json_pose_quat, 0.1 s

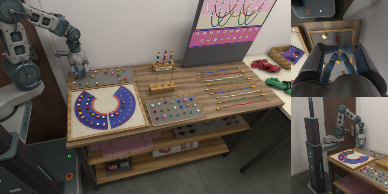R 291 -375 46, 1 0 -100, 67 -74 1, 18, tips 0 -19 157, 19 0 158, 0 18 157, -18 0 157. Base. Camera -612 -480 787, 63 -23 -74, -26 -96 7
{"arm": {"position": [0.291, -0.375, 0.046], "rotation": [0.003, 0.933, 0.360, 0.002], "gripper": 0.018, "thumb": [0.000, -0.019, 0.157], "index": [0.019, 0.000, 0.158], "middle": [0.000, 0.018, 0.157], "ring": [-0.018, 0.000, 0.157]}, "base": [0.000, 0.000, 0.000]}

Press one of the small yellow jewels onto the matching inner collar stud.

{"arm": {"position": [0.298, -0.371, 0.040], "rotation": [0.003, 0.928, 0.372, 0.002], "middle": [0.000, 0.019, 0.157], "ring": [-0.019, 0.000, 0.157]}}
